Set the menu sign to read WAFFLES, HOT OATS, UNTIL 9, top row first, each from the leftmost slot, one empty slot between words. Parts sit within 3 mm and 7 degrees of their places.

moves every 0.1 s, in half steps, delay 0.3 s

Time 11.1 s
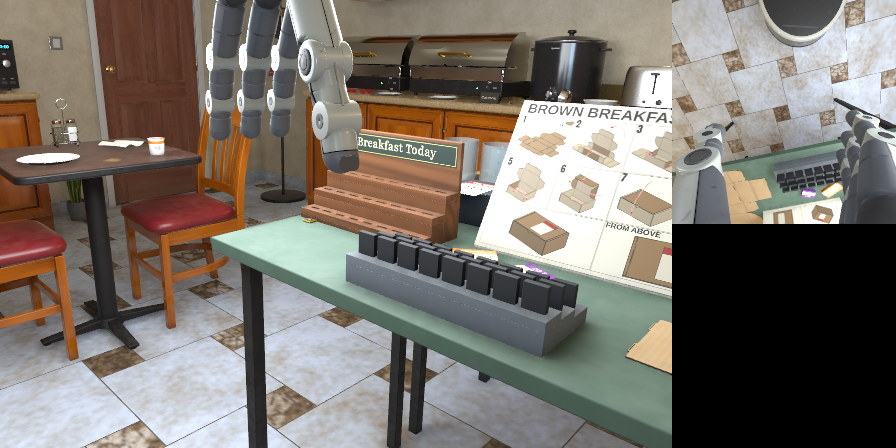C517 R490514362500600500452500588152t500408676i530590678m500590678r470590678e397432328

hold
B503500502
B512500508
B524500517
B535501525
B544501531
R500500504 B552502535
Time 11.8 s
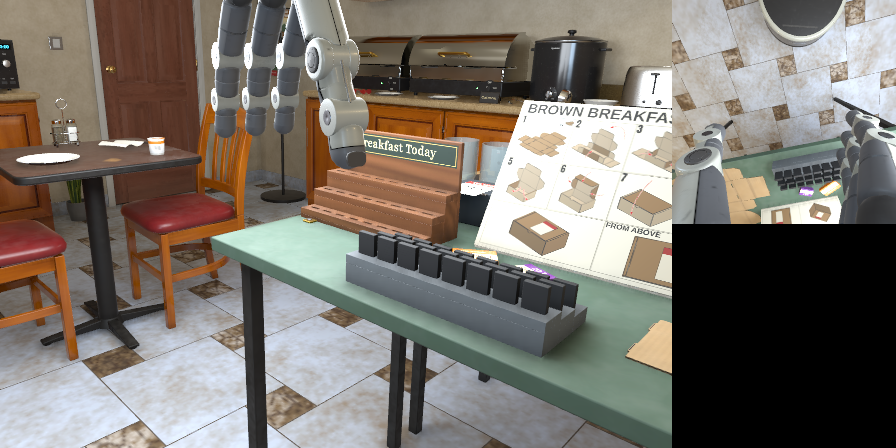C517 R491514366500600500451500587152t500408676i530590678m500590678r470590678e399432330

B558502540
B562502542
B563503544
B562503544
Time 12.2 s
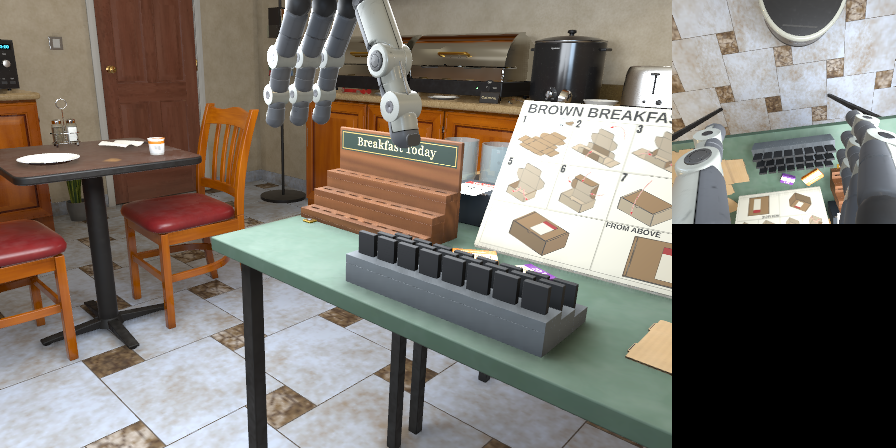C517 R501514387500600500444500583152t500408676i530590678m500590678r470590678e413432345

B559502539
B554502536
B548502533
B539501526
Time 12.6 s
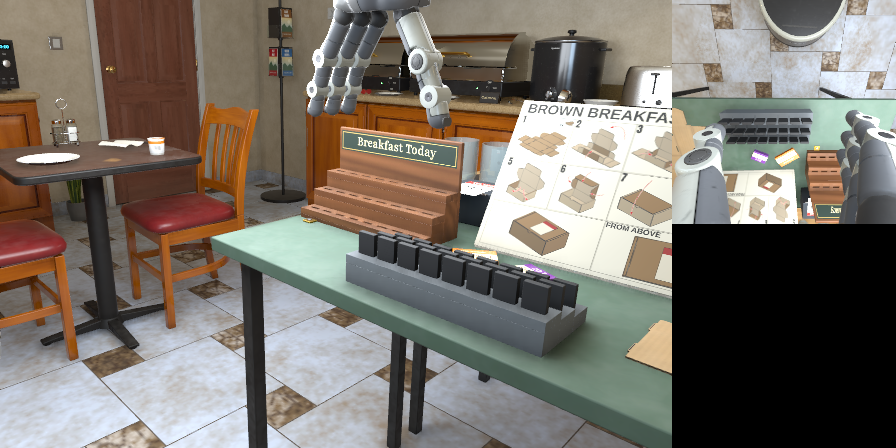C517 R514514428500600500432500573152t500408676i530590678m500590678r470590678e432432369

B528501518
R500498494 B516501512
R498498496
hold
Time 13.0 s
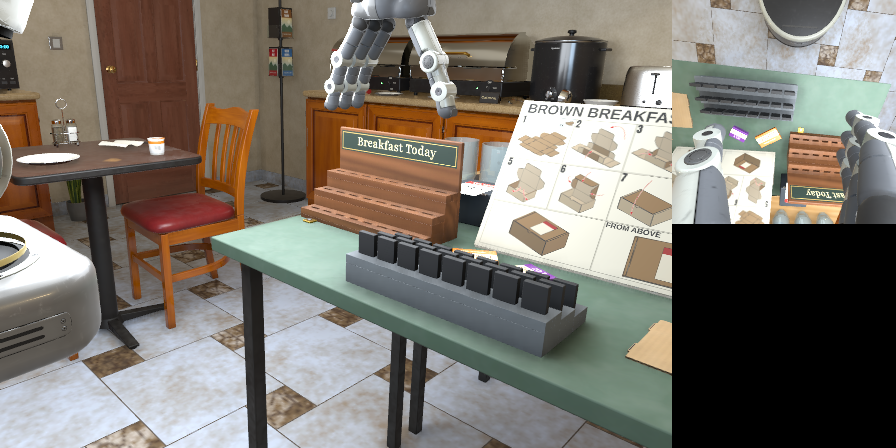C517 R520515453500600500425500566152t500408676i530590678m500590678r470590678e444432388

hold
hold
hold
hold
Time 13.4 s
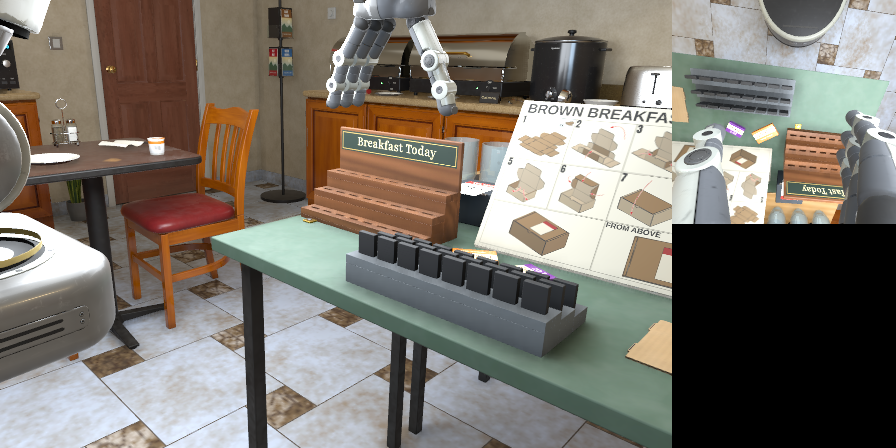C517 R520514456500600500424500566152t500408676i530590678m500590678r470590678e446432392

hold
R508506497500506500500 B500500500
R517512491500514500500
R524518486499524499500
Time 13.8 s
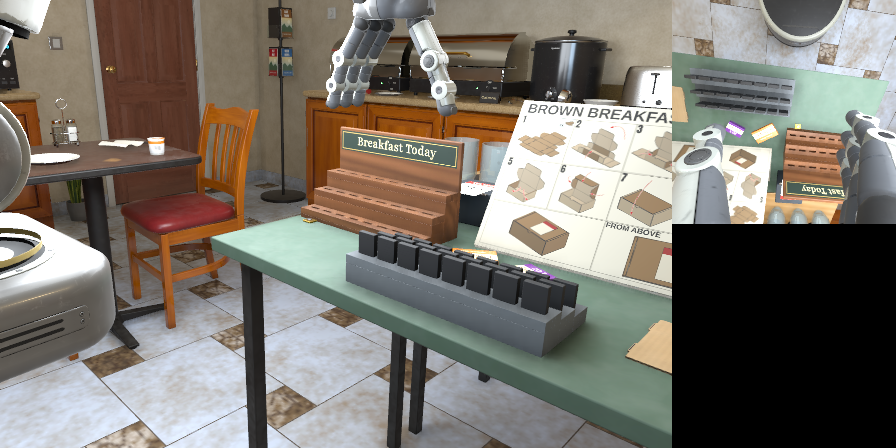C517 R520514456500600500424500565152t500408676i530590678m500590678r470590678e446432392

R528520485499532499500
R526518486499534499500
R524516486499534499500
R522516488499534499500
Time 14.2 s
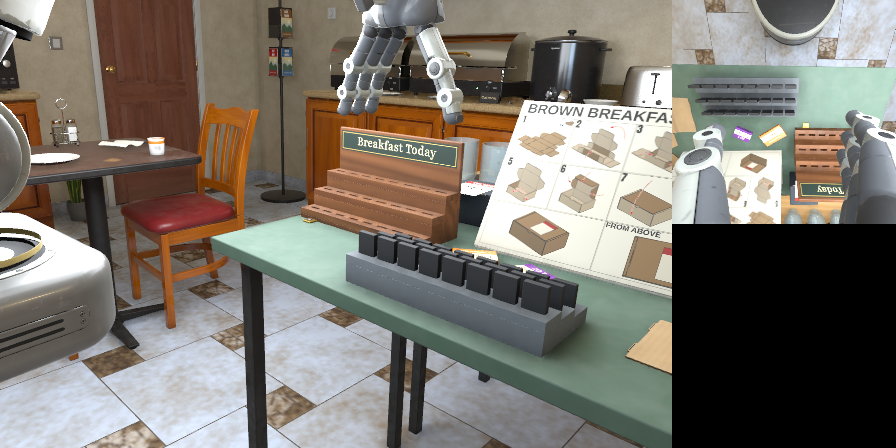C517 R524518454500600499434501575152t500408676i530590678m500590678r470590678e447433393

R522516488499534499500
R522514488499534499500
R521514489499532499500
R518514489499532499500
